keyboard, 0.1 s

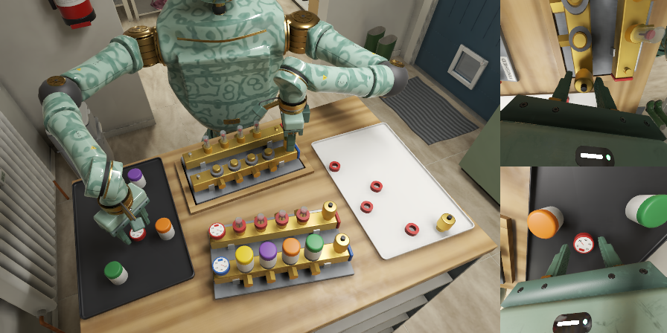R -313 726 400, -1 100 0, -55 0 -83, 54. L 79 674 636, 0 100 0, -4 0 100, 41. Base. Camera 767, -3 78 63, 100 4 0

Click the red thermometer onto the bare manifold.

R> f4
